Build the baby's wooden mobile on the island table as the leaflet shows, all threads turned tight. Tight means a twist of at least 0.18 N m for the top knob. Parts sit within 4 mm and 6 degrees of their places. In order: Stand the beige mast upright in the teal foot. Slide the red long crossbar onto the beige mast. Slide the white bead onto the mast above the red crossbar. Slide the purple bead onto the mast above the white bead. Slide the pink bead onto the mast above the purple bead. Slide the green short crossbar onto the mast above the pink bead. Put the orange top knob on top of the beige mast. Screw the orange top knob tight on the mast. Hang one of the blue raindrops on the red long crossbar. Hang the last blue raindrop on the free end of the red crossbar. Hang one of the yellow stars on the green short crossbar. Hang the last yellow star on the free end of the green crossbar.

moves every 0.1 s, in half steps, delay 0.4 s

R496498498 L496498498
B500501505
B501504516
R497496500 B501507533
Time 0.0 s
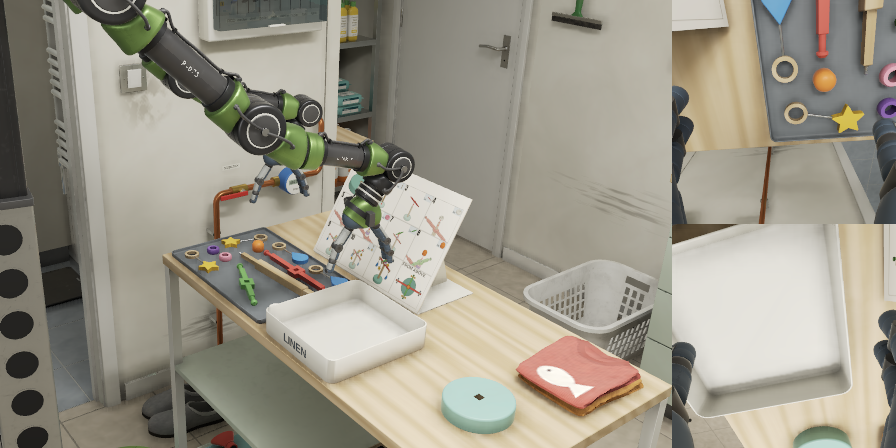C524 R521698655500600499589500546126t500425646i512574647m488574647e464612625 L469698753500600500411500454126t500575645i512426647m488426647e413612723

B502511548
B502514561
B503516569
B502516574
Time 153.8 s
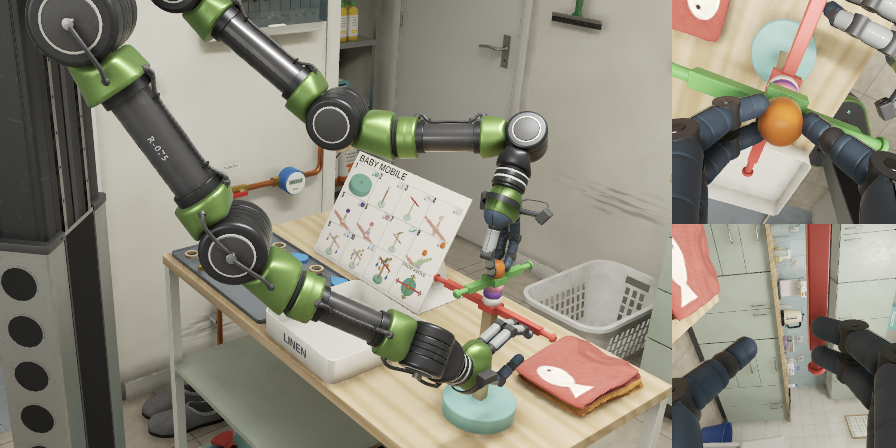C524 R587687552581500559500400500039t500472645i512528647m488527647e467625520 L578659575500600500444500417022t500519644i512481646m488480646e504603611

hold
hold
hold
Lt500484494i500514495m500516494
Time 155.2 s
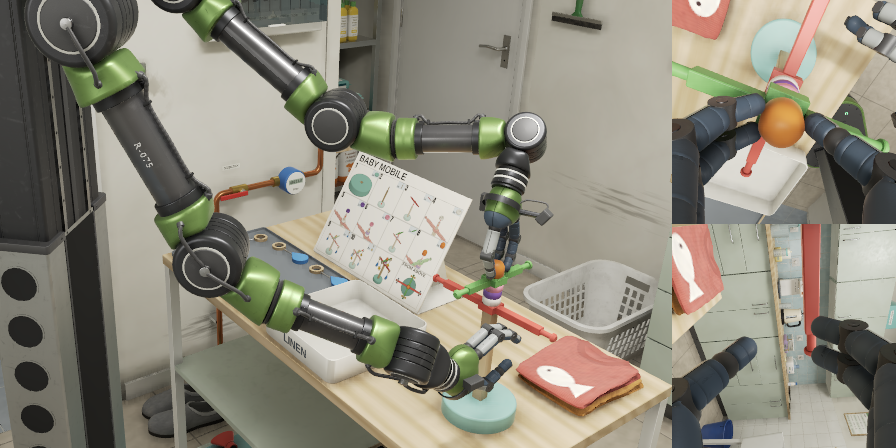C524 R581687548581500559500400500038t500472645i512527647m488527647e459630518 L578660575500600500446500416030t500524644i512478646m488476646e503604611

L485444527500486503500
L475452555501472504500
L457480594502452506500
L442508624502436506500
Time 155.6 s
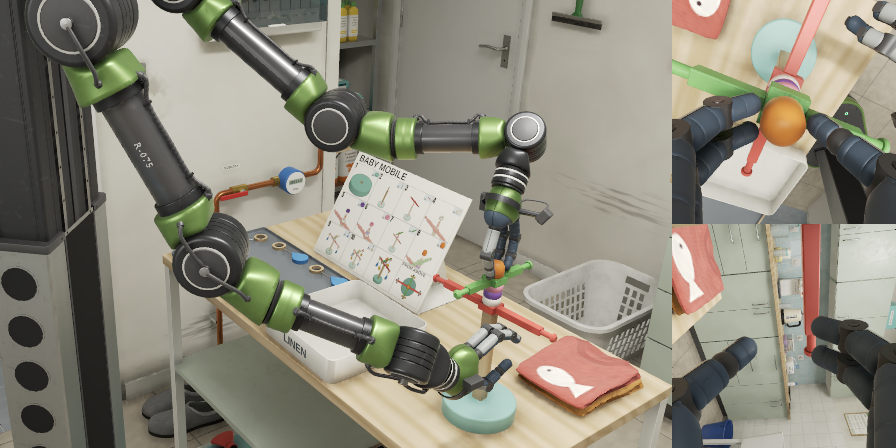C524 R581687548581500559500400500038t500472645i512527647m488527647e459630518 L578659575500600500446500416034t500526645i512475646m488474646e503604611

L432536640501424507500
L427550641501420507500t500505500i500495500m500495500
L428562635499420506500t500506500i500493500m500494500
L432572627500420503500t500506500
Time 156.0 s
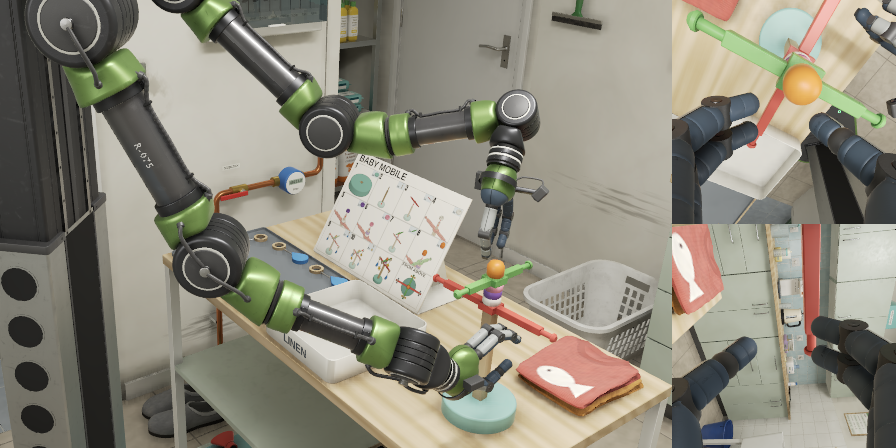C524 R581687548580500559500400500038t500472645i512527647m488527646e459630518 L575651582498600500458500409036t500527645i512474646m488474646e499610616

L435582625501420502500t500503500m500497500
L438588622503420500500
L439590624504422499500
L439592624507422499500
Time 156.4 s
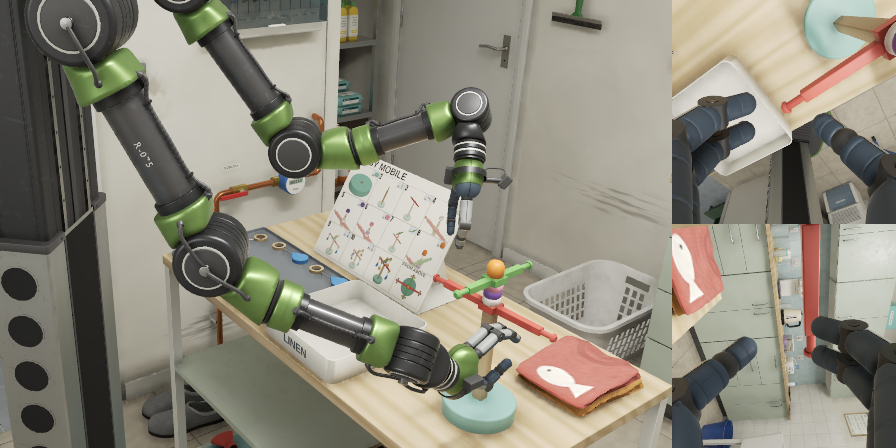C524 R581687548580500559500400500038t500472645i512527647m488527646e459630518 L564658606495600499503499400043t500531646i512471646m488471646e482625628

L436594623510424500500
L432594621510424500500
L430590621510424500500
L426586623510422500500
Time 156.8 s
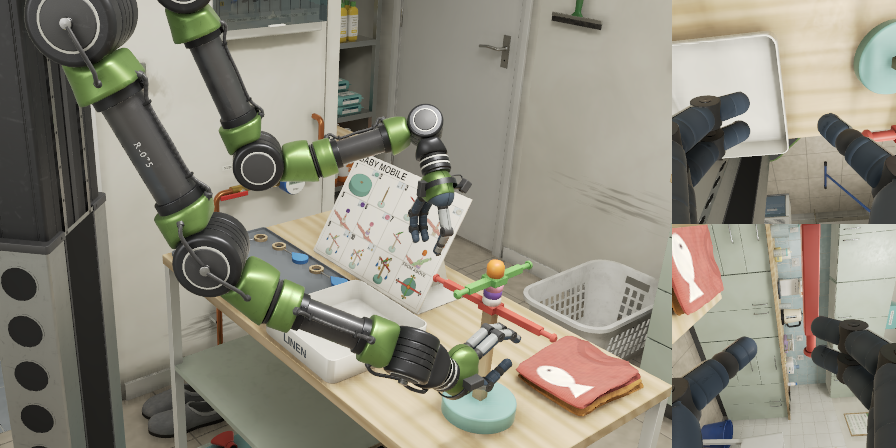C524 R581687548580500559500400500038t500472645i512527647m488527646e459630518 L553673627495600496548499412049t500533645i512468646m488468646e463634634

L425582622508420501500
L425582622507420499500
L427582621504420499500
L428584622503420498500
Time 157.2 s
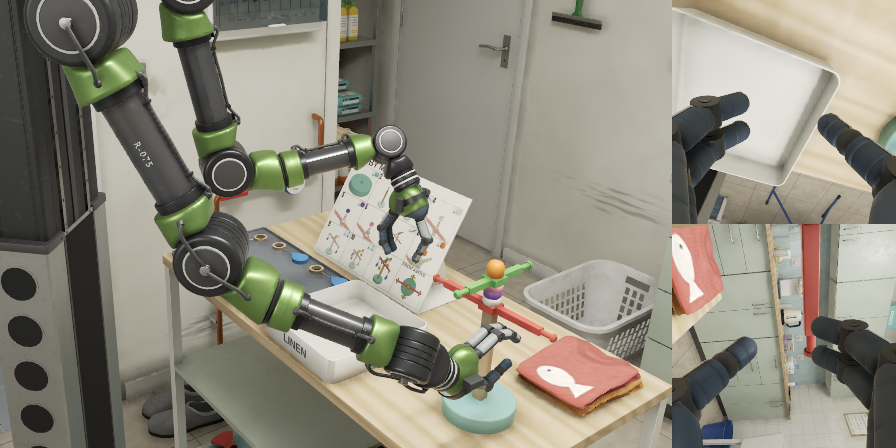C524 R581687548580500559500400500038t500472645i512527647m488527647e459630518 L542689648496600499582503443049t500533645i512467646m488468646e447638634

L430586621503422498500
L432586621503424495500
L435588615503432495500
L440584602503440495500
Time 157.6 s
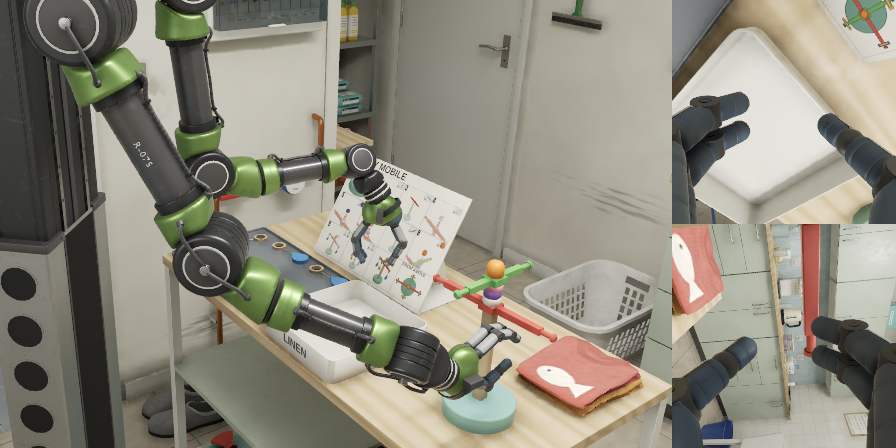C524 R581687548580500559500400500038t500472645i512527647m488527646e459630518 L530703669496600499599504487049t500533645i512467646m488468646e438639632

L454572577505456496500
L468556550504472499500
L483534526504486499500
hold
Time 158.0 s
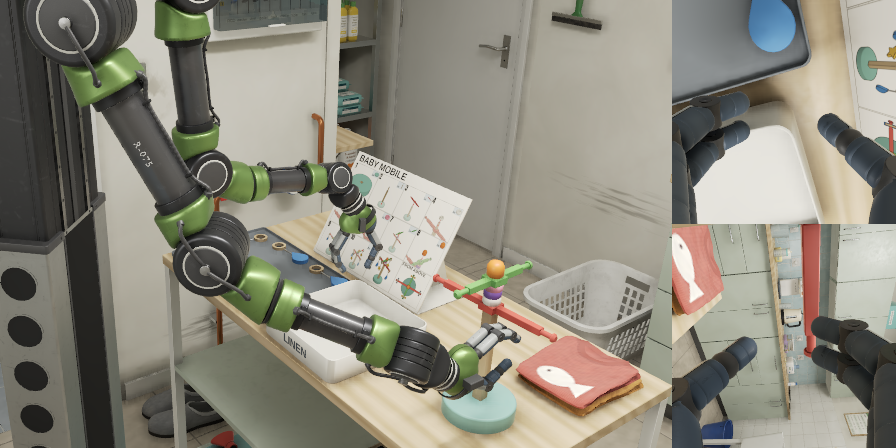C524 R581687548581500559500400500038t500472645i512527647m488527647e459630518 L517720692499600498593502536049t500533645i512467646m488468646e437639634

hold
hold
L499498498
hold
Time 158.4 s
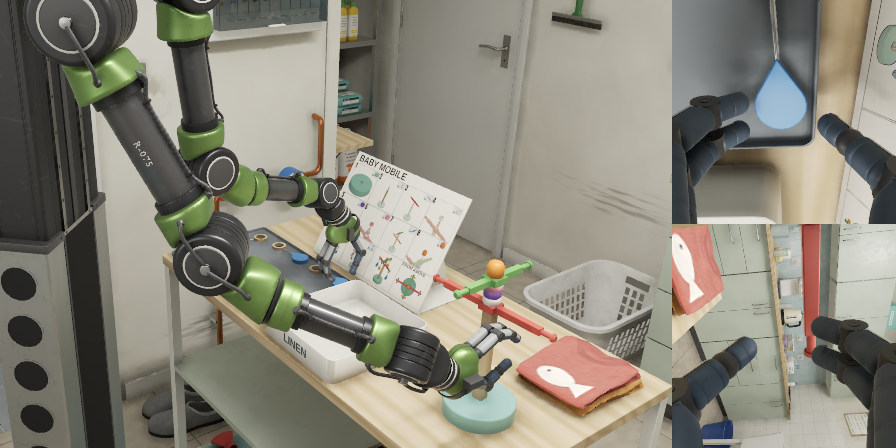C524 R581687548581500559500400500038t500472645i512527647m488527647e459630518 L512729700500600500586500551049t500533645i512467646m488468646e439639636

hold
L500498497
hold
L500498497
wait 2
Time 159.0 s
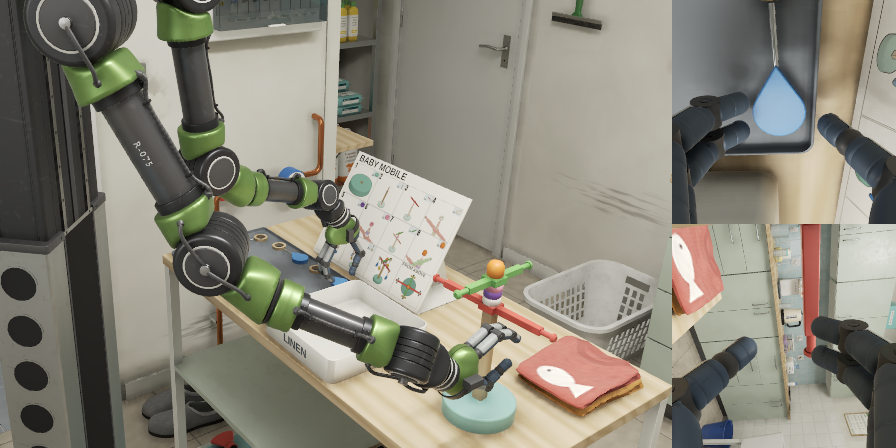C524 R581687548581500559500400500038t500472645i512527647m488527646e459630518 L512730701500600501586499551049t500533645i512467646m488468646e439639636

L499508498498502501500
L500516497
L500522497
L499520498
L499512498
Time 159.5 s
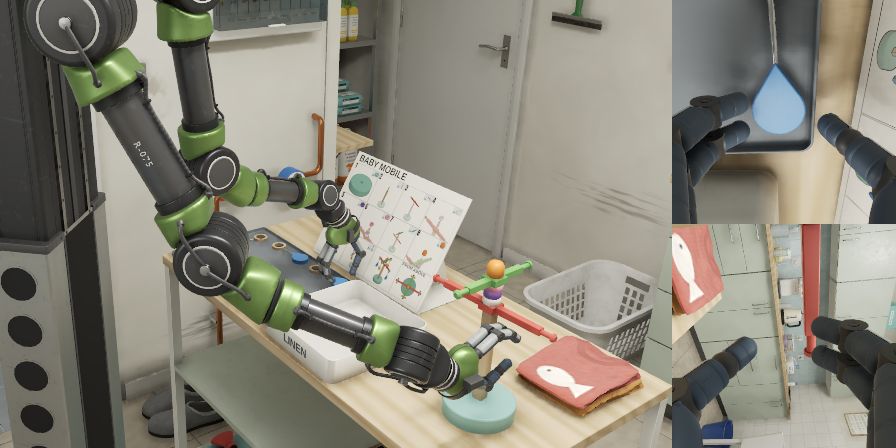C524 R581687548581500559500400500038t500472645i512527647m488527646e459630518 L512730700500600501586499551049t500533645i512467646m488468646e440639637

hold
hold
Li500503500m500504500
Li500511500m500512500
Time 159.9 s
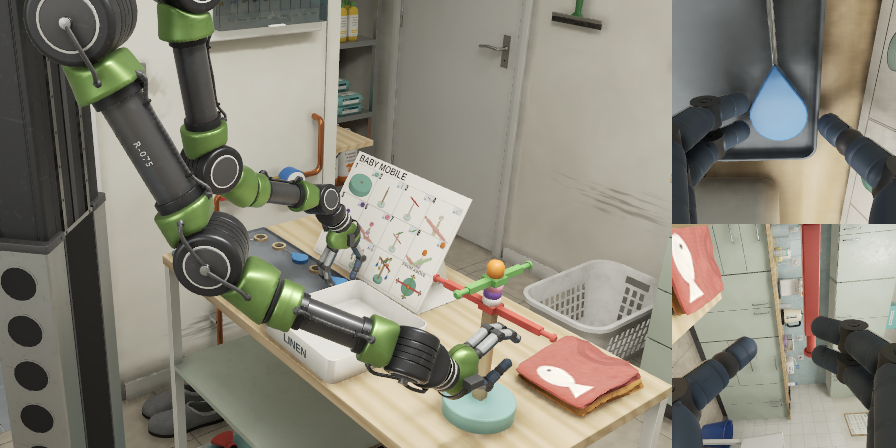C524 R581687548581500559500400500038t500472645i512527647m488527647e459630518 L512733700500600500586500550049t500533645i512467646m488468646e441638638

hold
L497500500t500497500i500499500m500499500
Lt500493499i500497500m500497500
Lt500490498i500500499m500500499
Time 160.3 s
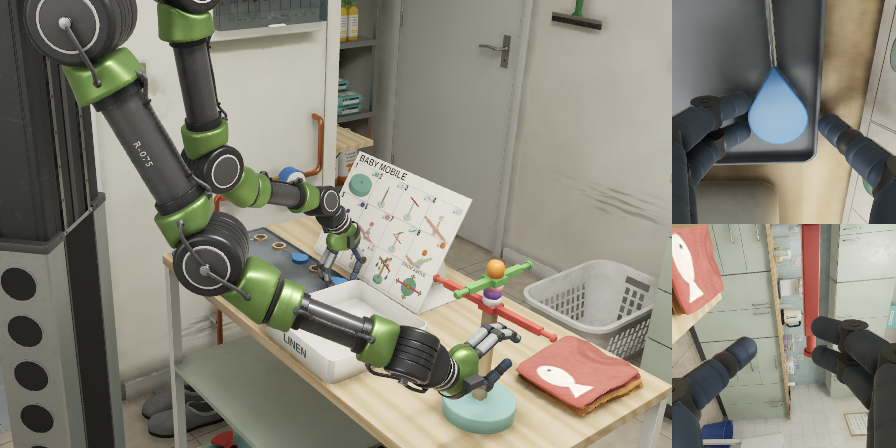C524 R581687548581500559500400500038t500472645i512527647m488527646e459630518 L512734700500600500586500550046t500534646i512471646m488472647e441638638

Li500503499
Lt500491498i500507498m500507498
Lt500492499m500508498
Li500507499
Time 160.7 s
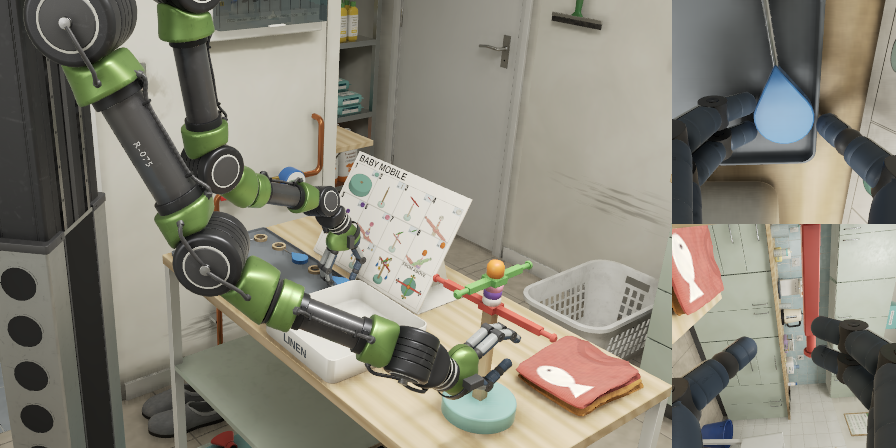C524 R581687548581500559500400500038t500472645i512527647m488527646e459630518 L512734700500600500586500550042t500531645i512471646m488473647e441638638

Lm500507499
hold
hold
hold
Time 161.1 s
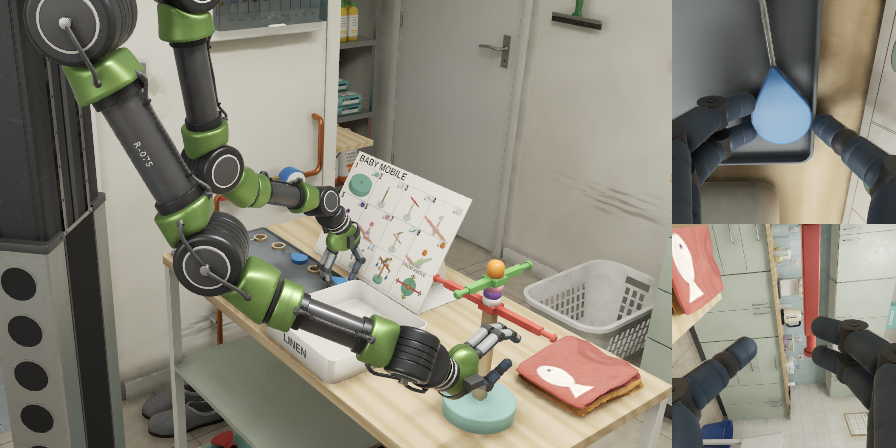C524 R581687548581500559500400500038t500472645i512527647m488527646e459630518 L512734700500600500586500550040t500530645i512472646m488473646e441638638

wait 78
L499478498
L498454497500504500500
L501424489503516500500t500492498i500508498m500507498
L502406480504532502500t500493499i500506499m500505499
L504392466508550504500m500504500
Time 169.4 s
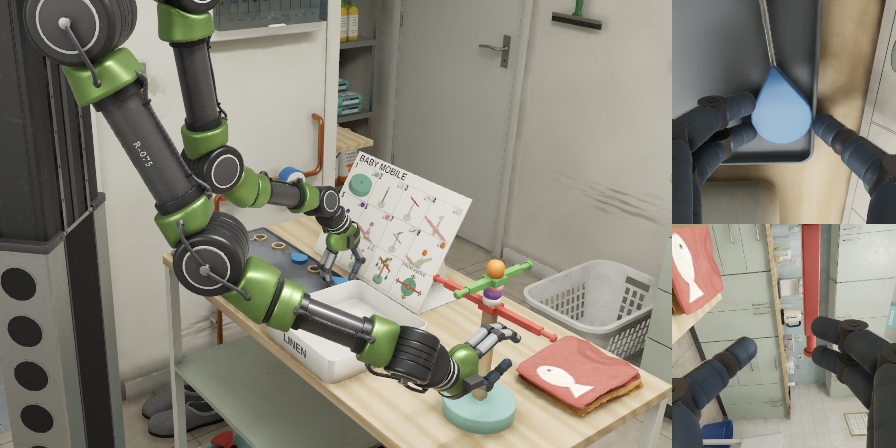C524 R581687548581500559500400500038t500472645i512527647m488527646e459630518 L512733700500600500586500550039t500529645i512472646m488474646e441638638

L504384459508564504500t500501502i500499502m500499502
L503380455508574504500m500498501
L501378456507578502500t500498500i500502500m500502500
L500380457507580502500t500501500i500501500m500499500
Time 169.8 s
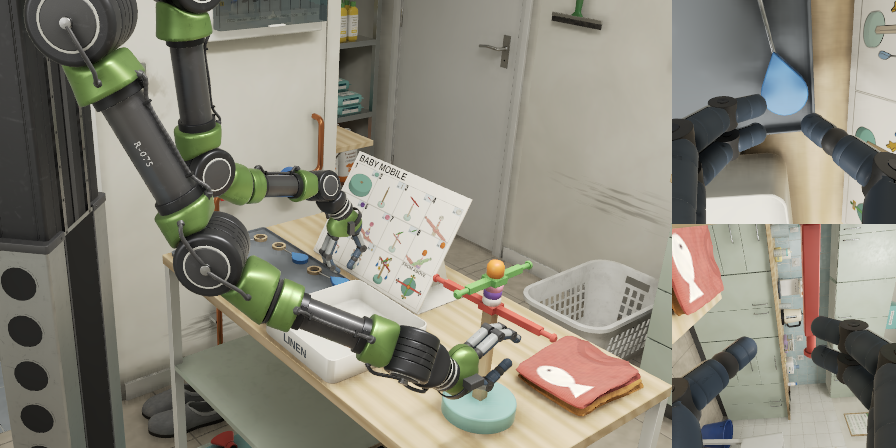C524 R581687548581500559500400500038t500472645i512527647m488527647e459630518 L512719698499600502593500537021t500519643i512481645m488481645e436639633

L498382456507578502500
L498384456507578502500t500502501i500499501
L498388456508578501500
L497394457507574499500
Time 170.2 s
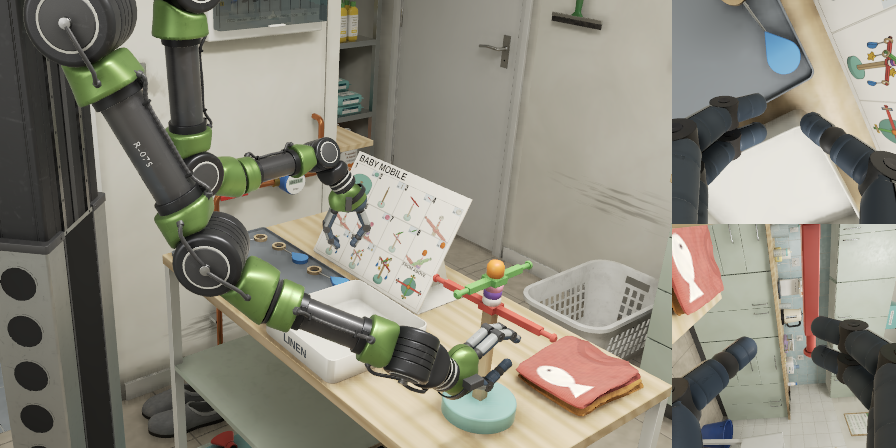C524 R581687548581500559500400500038t500472645i512527647m488527647e459630518 L513701691499600508600501499022t500520645i512480646m488481646e432639629

L496402462506568501500
L495422471503554500500
L497442480503538500500
L499468488501522502500
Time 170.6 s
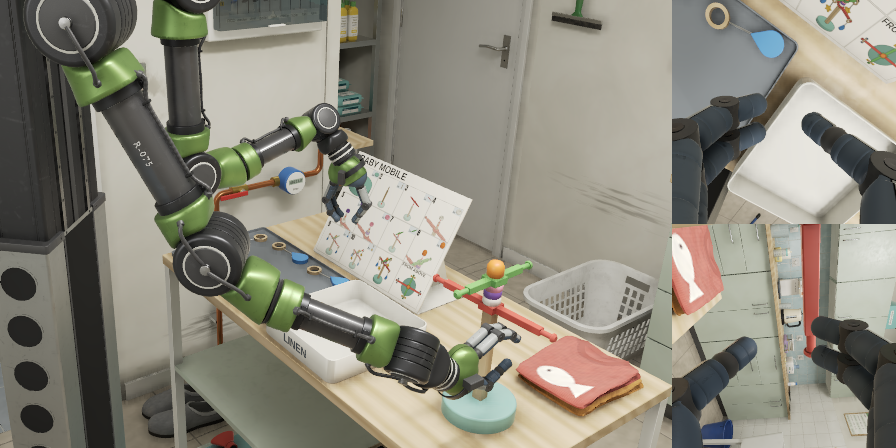C524 R581687548581500559500400500038t500472645i512527647m488527646e459630518 L513682684503599513589503455025t500521645i512479647m488480646e431639628

hold
hold
hold
R479500499497496502500t500496500i500504500m500504500 L508492478502506499500
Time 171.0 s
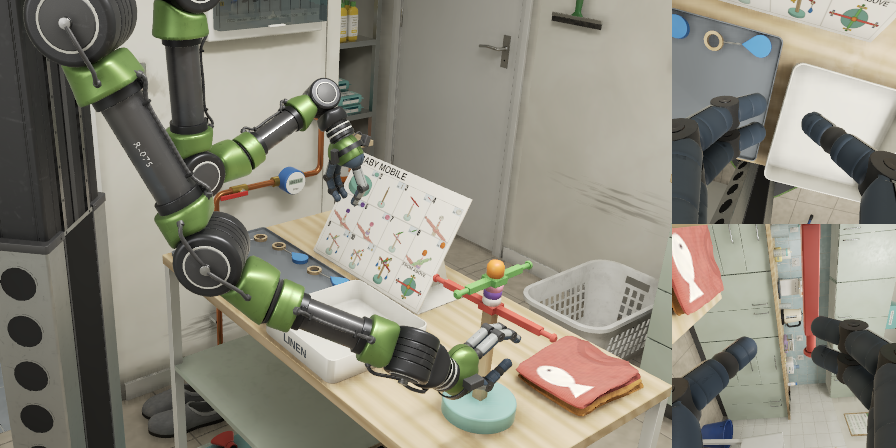C524 R581687548581500559500400500038t500472645i512527647m488527647e459630518 L513669679507599514571505430025t500521646i512479647m488480646e433639630

R454504500491490505500t500490500i500510500m500510500 L521484456503512498500
R422506500483480511500 L540474421505522496500
R396504503475474514500 L553466395506530495500
R377496508470470516500 L564460374508536494500
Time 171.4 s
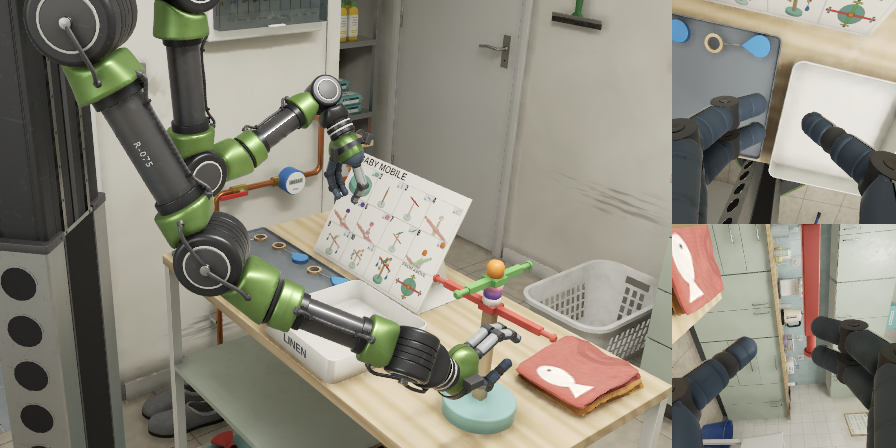C524 R581687548580501560500400501040t500471645i512528647m488528647e459630518 L513668678507599514569505428025t500521646i512479647m488480646e434639631

R364488515466468519500 L568456363508540494500
R363474523463466521500 L570454359508540494500
R365464529463466524500 L570454359508540494500
R377460530466468521500 L568458366506538495500
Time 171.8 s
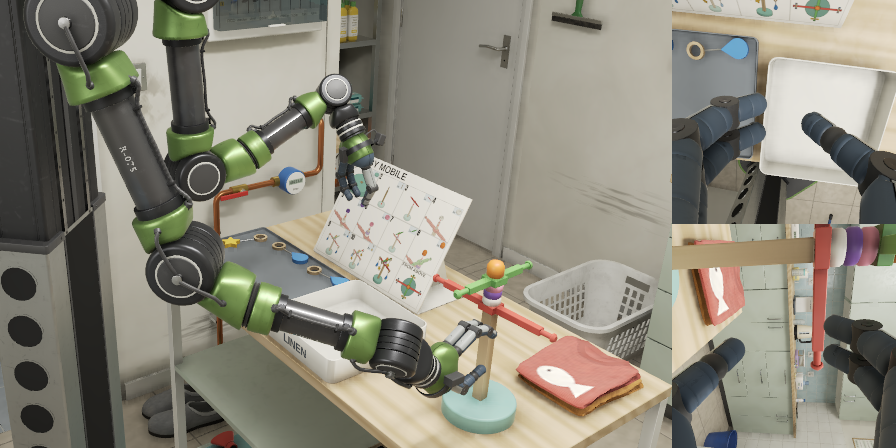C524 R568688549573512567506401511057t500462645i512537647m488536646e449634518 L520664665511598516559507420025t500521646i512479647m488480646e434639630

R390462528469472519500 L562462378506534495500
R413470522475478514500 L548470402505528496500
R438478518483484511500 L533476429502520496500
R463486511492490506500 L516486459500512497500
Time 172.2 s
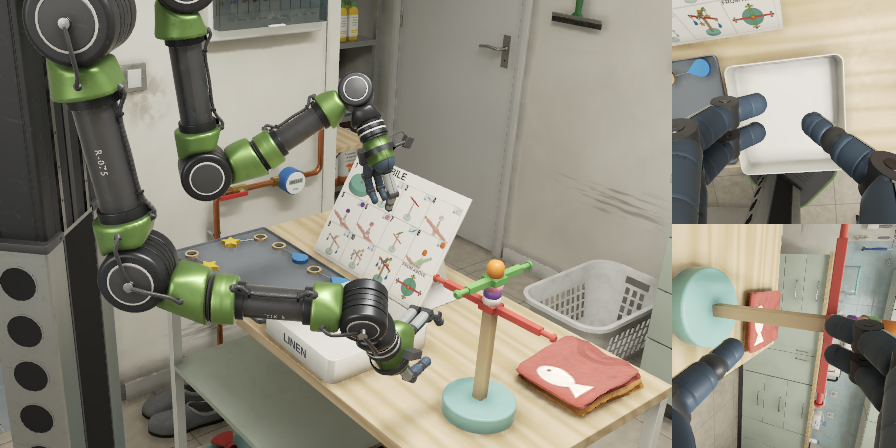C524 R545685552556536574514407534058t500462645i512537647m488537646e431638519 L533656642518597518540510409025t500521646i512479647m488480646e439639631

R482494506497494502500
hold
hold
L498498501
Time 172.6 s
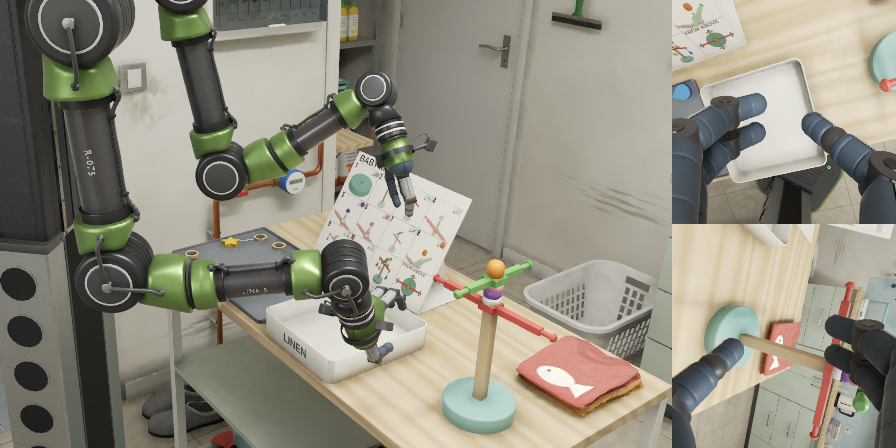C524 R530681556544551574516414549058t500462645i512537647m488537646e422639520 L541651625523596518525512404025t500521646i512479647m488480646e448638630

hold
hold
hold
hold
hold
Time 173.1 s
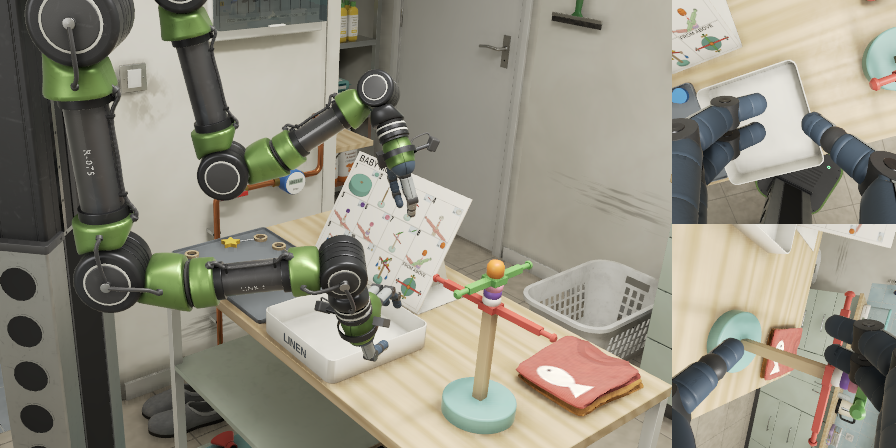C524 R529680556542551575516415550058t500462645i512537647m488537646e422639520 L542651624523596518524512404025t500521646i512479647m488480646e449638630

B499502503
B496507513
B492514528
B488522544
B484528556
B480533566
R497498505 B478537573
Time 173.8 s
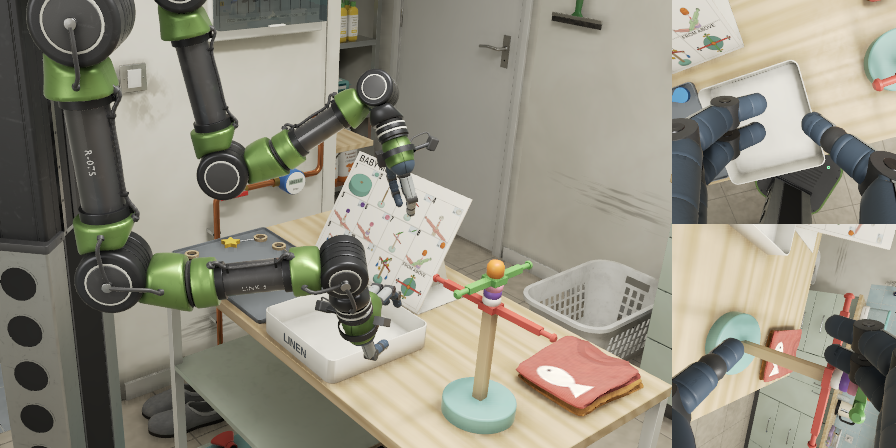C524 R529680560541551576515415550058t500462645i512537647m488537646e423639523 L540651628523596519526512404025t500521646i512479647m488480646e446638634

B477538577
B477538577
B477536574
B479533567
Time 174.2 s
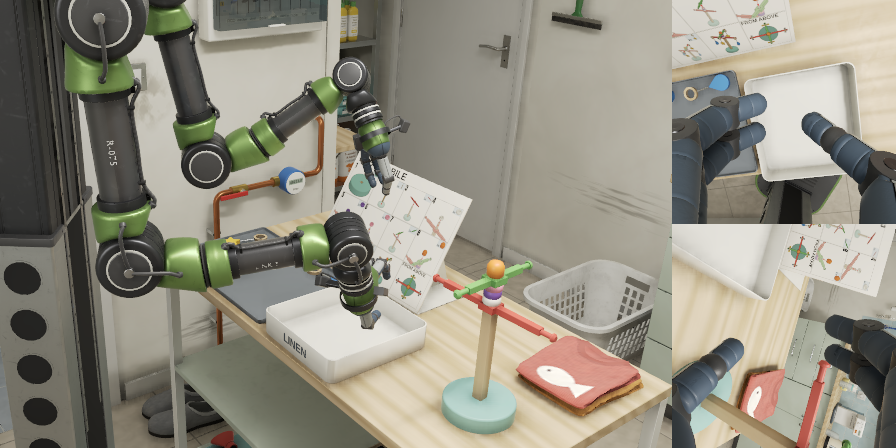C524 R526680588530551580508415552058t500462645i512537647m488537646e425639535 L527651658520596521539512409025t500521646i512479647m488480646e434638648

B483528558
B487522546
B491516532
B496508516
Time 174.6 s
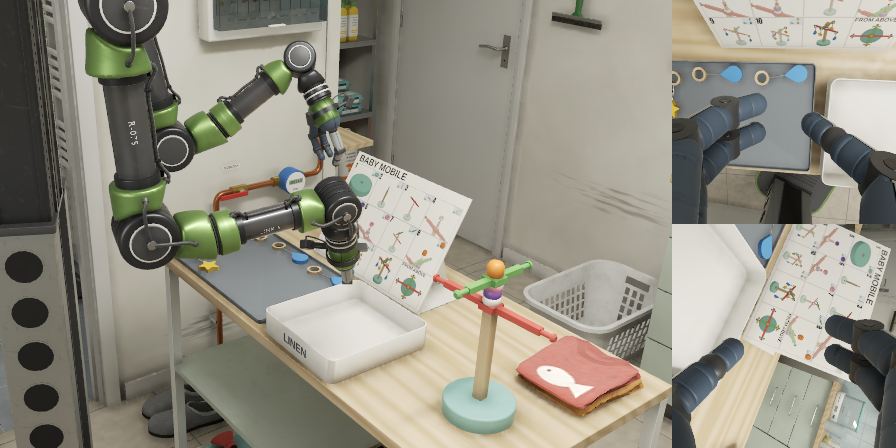C524 R510680635510552585495415552058t500462645i512537647m488537646e425639562 L495651703515596525560512421025t500521646i512479647m488480646e405638673

B499505509
B501509515
B501518531
B500527546
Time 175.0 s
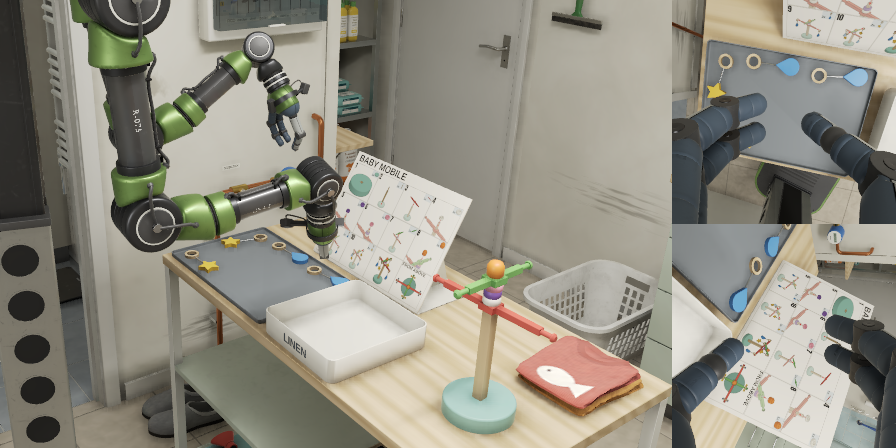C524 R498680657500552586489415551058t500462645i512537647m488537646e423639571 L475651722512596527569512428025t500521646i512479647m488480646e392638680

B499535559
B499542568
B499545574
B499546576
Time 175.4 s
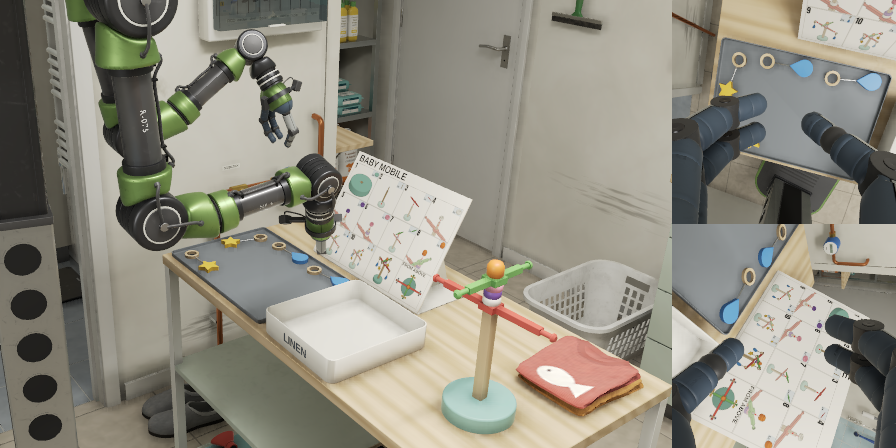C524 R496681663495551586487414550058t500462645i512537647m488537646e424639576 L470651727510595528572513432025t500521646i512479647m488480646e388638684

B499544576
B499541572
B499537564
B499531553
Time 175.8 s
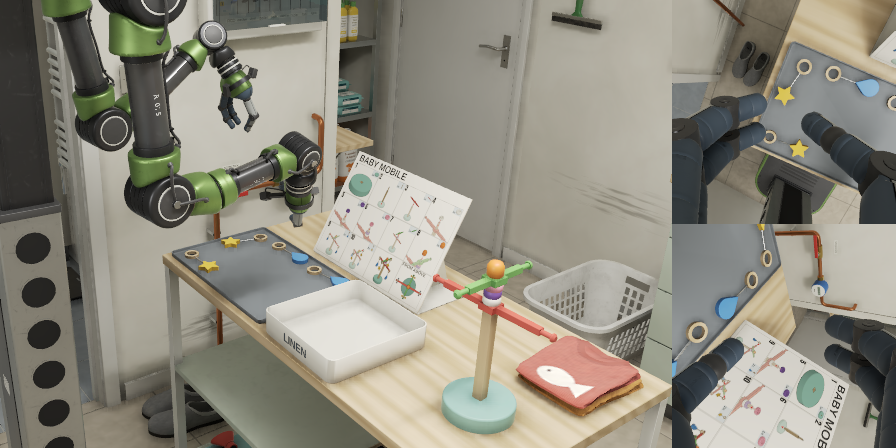C524 R476680700480552583478415547058t500462645i512537647m488537646e423639599 L439651758505596529583512446025t500521646i512479647m488480646e368638698

B500524541
B500515526
hold
hold
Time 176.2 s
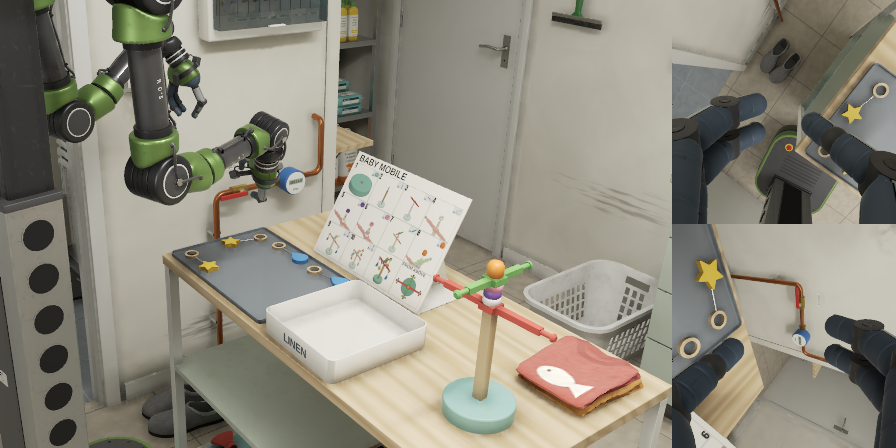C524 R449680732463552577468415542058t500462645i512537647m488537646e417639623 L401651782499596529593512464025t500521646i512479647m488480646e343638709

hold
hold
hold
hold
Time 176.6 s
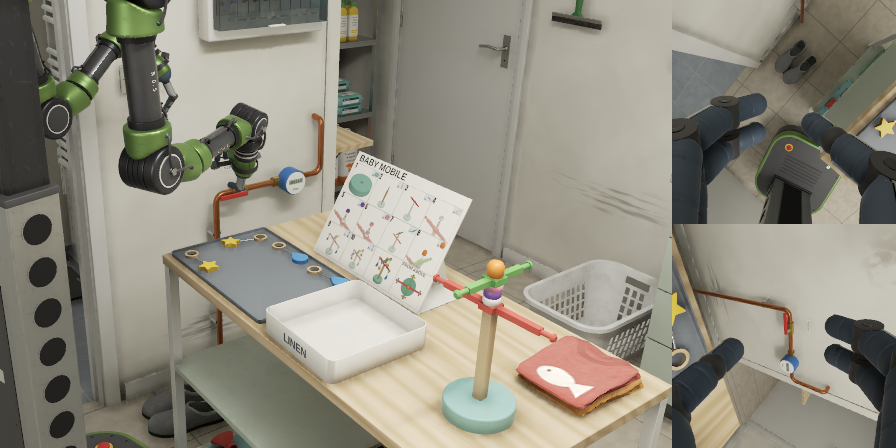C524 R436680744457552574465415539058t500462645i512537647m488537646e413639633 L383651790497596529595511472025t500521646i512479647m488480646e333638712

L494500502
hold
hold
hold
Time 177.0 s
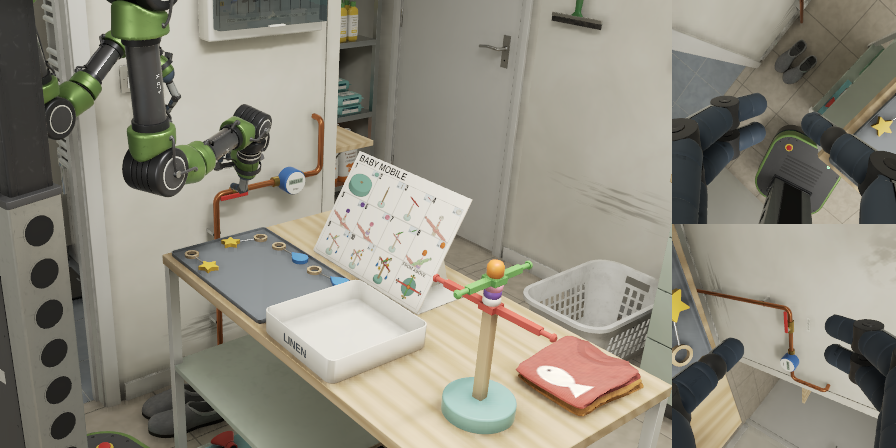C524 R437680743457551574465415539058t500462645i512537647m488537646e414639633 L385651789496596529595512472025t500521646i512479647m488480646e333638712

R500500497
R499508498e501508502 L499508498e501508502
R499522498e501522502 L499522498e501522502
R499538498e501540502 L497540500e500538500
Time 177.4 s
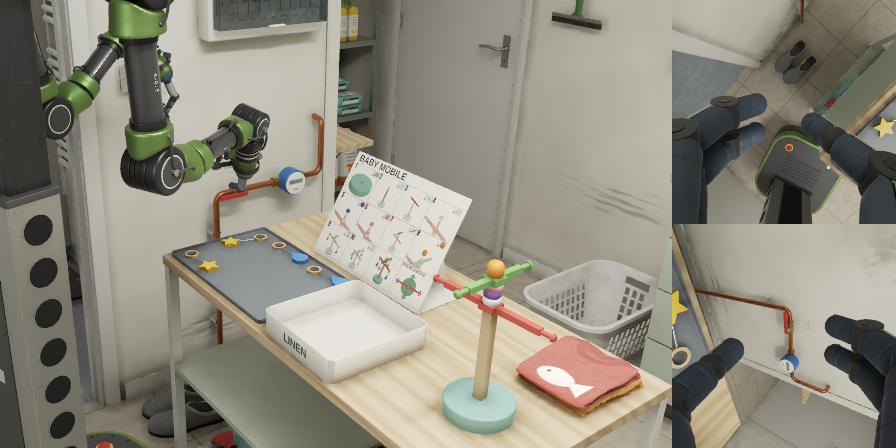C524 R436680744457551574465415539058t500462645i512537647m488537646e413639633 L384651789497596529595512472025t500521646i512479647m488480646e333638712

R499552498e501550502 L499554498e499550498
R499562498e501554502 L499562498e498554497
R499560498e501554502 L499560496e498554497
R499556498e501552502 L499554496e500552500
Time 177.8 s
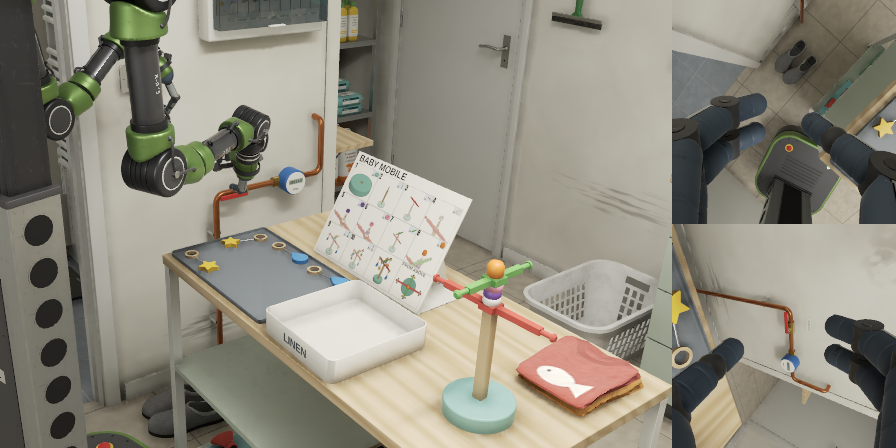C524 R437682744457551574465415539058t500462645i512537647m488537646e414640633 L385652789497596529595512472025t500521646i512479647m488480646e333639712

R499550498e501552502 L498550497e501552502
R499552498e501552502 L499552498e501552502
R499550498e501552502 L499550498e501552502
R500550497e501552502 L499550498e501552502
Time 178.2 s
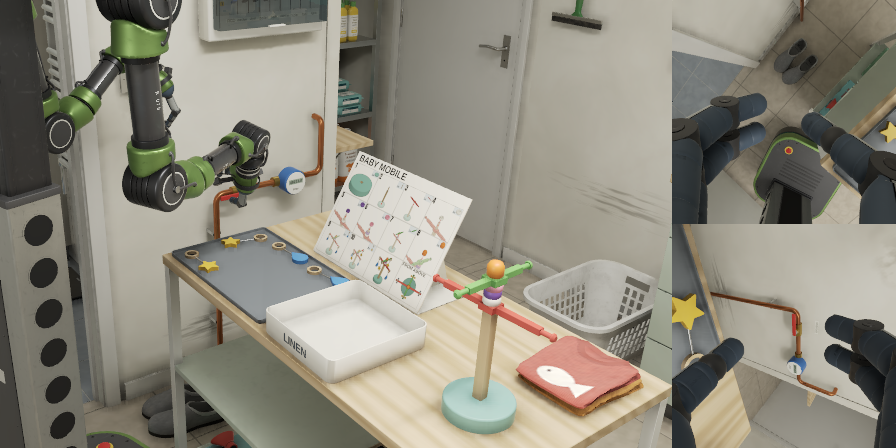C524 R437692744457551574465415539058t500462645i512537647m488537646e414649633 L385662789497596529595512472025t500521646i512479647m488480646e332648711

R500548497e501552502 L499548498e501552502
R500548497e501552502 L499548498e501552502
R499542498e501552502 L499542498e504552505
R499530498e501544502 L500530497e503544508
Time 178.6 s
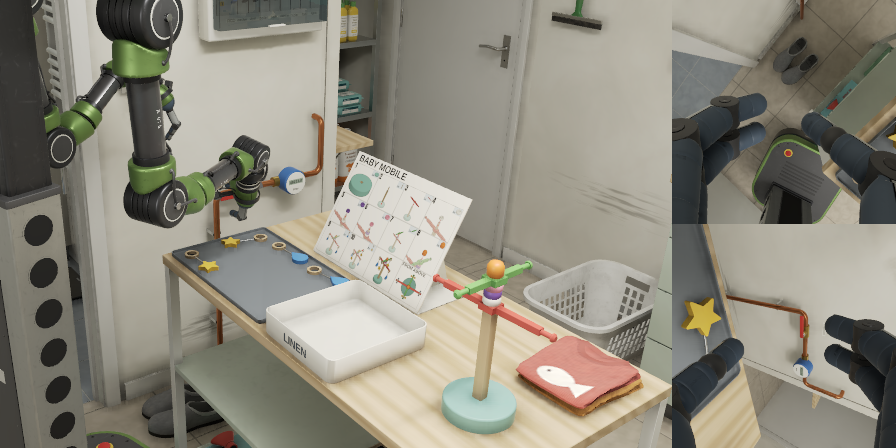C524 R437702744457551574465415539058t500462645i512537647m488537646e414660633 L384673789497596529595512472025t500521646i512479647m488480646e332659711

hold
hold
hold
L499500498
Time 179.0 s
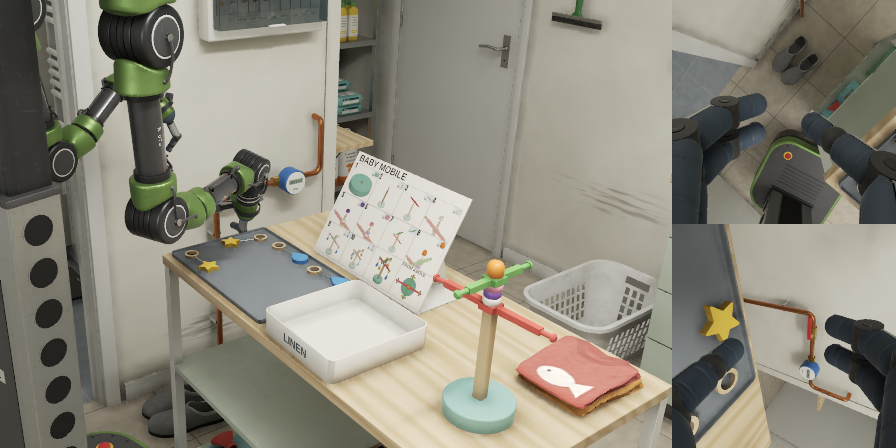C524 R437710744457551574465415539058t500462645i512537647m488537646e413669633 L384681789497596529595512472025t500521646i512479647m488480646e333667712

hold
hold
R518506496491500495500
R539510492479498486500
R570520489462498477500
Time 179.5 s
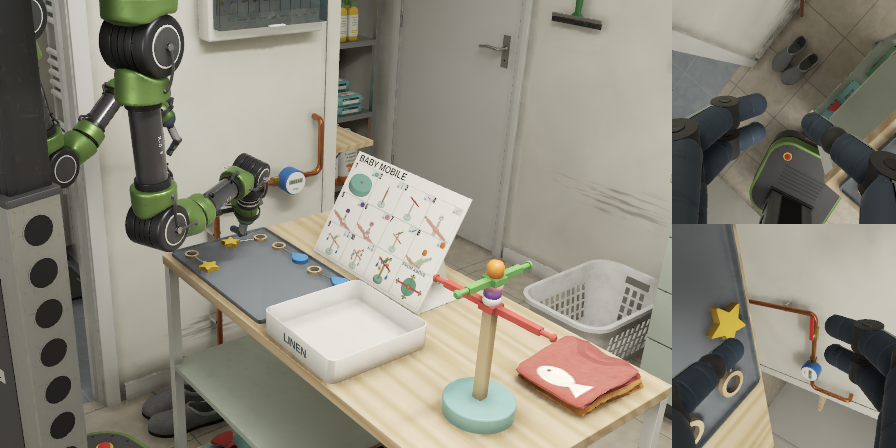C524 R437711744457551574465415539058t500462645i512537647m488537646e413670633 L385682789497596529595512472025t500521646i512479647m488480646e333669712

R593526486451496470500
R609530483440496463500
R618530479435496459500
R620532478432496459500
